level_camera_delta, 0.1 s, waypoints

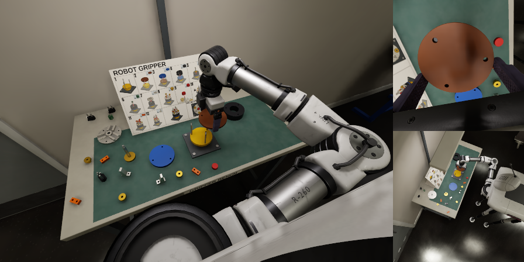R 48 445 427, 1 100 0, 36 0 -93, 108. Base. Head -21 51. Camera 1473, 0 78 63, 100 0 0

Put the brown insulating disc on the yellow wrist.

R458519505500491501490 B500500500 E501500
